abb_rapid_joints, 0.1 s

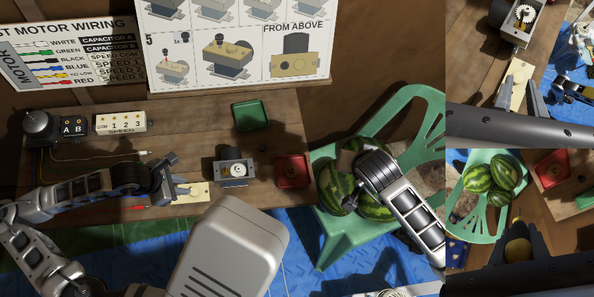R joints 115 61 -90 110 -94 91 -129, 476 -279 1027, 47 -6 -88, 5 100 -4, 29. L joints 59 62 -58 132 -101 67 4, 385 127 872, 28 -50 -82, -87 -49 0, 22. Torso joints 302. Base. Camera 77 -43 1860, 40 8 -91, 20 -98 0
T_ROB_R: MoveAbsJ [115.3,61.0,-89.9,110.4,-94.0,90.9,-129.0], vmax, fine, tool0;
T_ROB_R: g_MoveTo 28.9;
T_ROB_L: MoveAbsJ [58.6,62.0,-57.6,131.7,-100.6,67.4,4.3], vmax, fine, tool0;
T_ROB_L: g_MoveTo 21.8;
Set_torso [301.9];
Set_base [0.0,0.0,0.0];

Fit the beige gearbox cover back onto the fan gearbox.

T_ROB_R: g_MoveTo 18.8;
T_ROB_L: MoveAbsJ [55.5,62.1,-59.2,131.6,-104.3,64.6,3.8], vmax, fine, tool0;
Set_base [-0.1,0.0,0.0];
